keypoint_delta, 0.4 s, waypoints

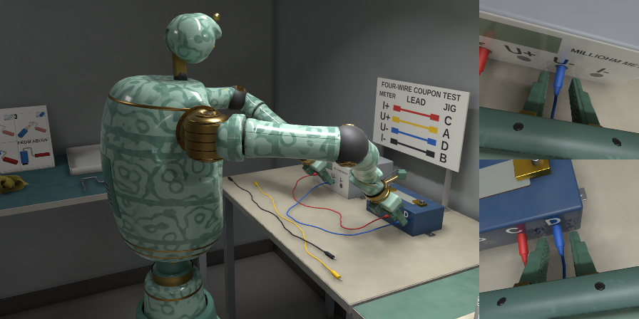R 470 589 1218, 60 77 24, 38 -1 -92, 28. L 321 590 1566, 57 78 26, 40 1 -91, 28. Base. Camera 1492, -1 31 95, 100 2 0

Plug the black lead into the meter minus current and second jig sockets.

R457471497515502476499502471 L458472489493499532476499522 B500500500
